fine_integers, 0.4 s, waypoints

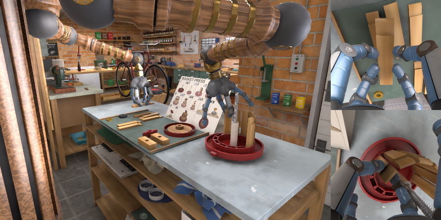R 727 -155 150, 30 -18 -94, -54 -84 -1, 14, tips 0 -17 178, 116 0 177, 1 16 179, -116 0 177. L 659 455 99, 4 -7 -100, 53 -85 8, 39, tips 0 30 178, 28 -3 177, 3 -29 176, -29 3 177. Base. Camera -117 -721 439, 61 74 -27, 77 -64 -2
72658,-15475,14975,28867,-8460,5202,1377,0,-1705,17847,11594,-7,17714,87,1632,17875,-11555,-3,17666,65888,45518,9929,29482,8453,323,3949,0,3049,17751,2829,-327,17654,314,-2860,17625,-2891,277,17680,0,0,0

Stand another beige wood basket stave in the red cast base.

72541,-14546,25409,30235,-7757,5499,2754,0,-2358,17848,14176,-7,16099,37,2387,17874,-14116,-3,16162,63848,34933,15098,28670,4185,1210,2457,100,2048,17251,1600,988,17026,-836,-1705,17070,-1591,-964,17080,2,0,-1
